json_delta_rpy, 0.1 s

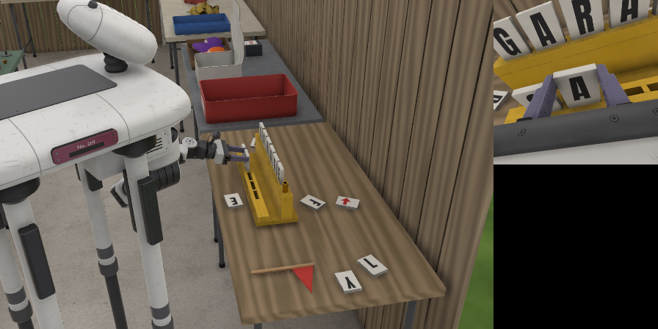R 803 309 105, 84 -49 -24, -51 -86 -6, 55. Base. Camera -350 -1081 1120, 55 66 -51, 76 -65 -2

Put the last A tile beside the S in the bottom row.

{"arm": {"position": {"x": 0.6, "y": -0.1, "z": -2.5}, "rotation": {"roll": -0.3, "pitch": 0.3, "yaw": 0.0}, "grip": 0.41}}
